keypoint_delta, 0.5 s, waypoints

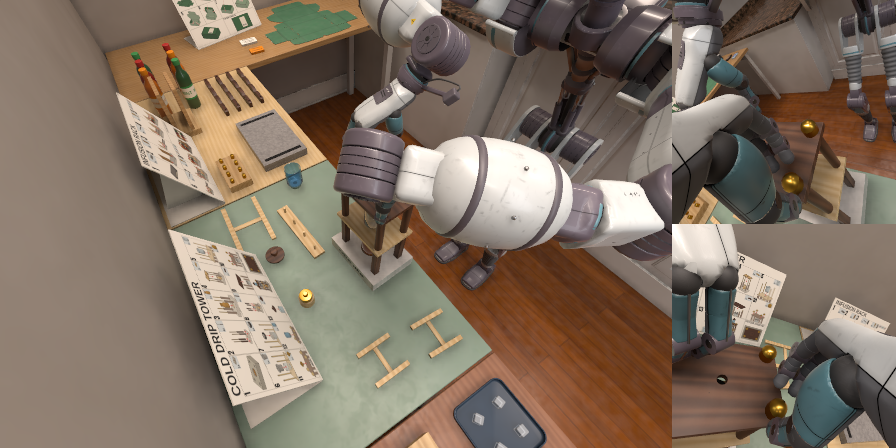R 69 521 571, 0 100 0, -99 0 -11, 37, tips 21 29 154, 34 86 155, 9 86 155. L 79 520 410, 0 100 1, -24 0 -97, 37, tips 21 -29 154, 34 -87 155, 9 -86 154. Base. Camera 861, -3 82 58, 100 4 0

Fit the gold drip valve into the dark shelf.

R483471540485505500484495467t500500500i500500500m500500500 L471480479518501478483501522t500510500i500489500m500490500 B500500501
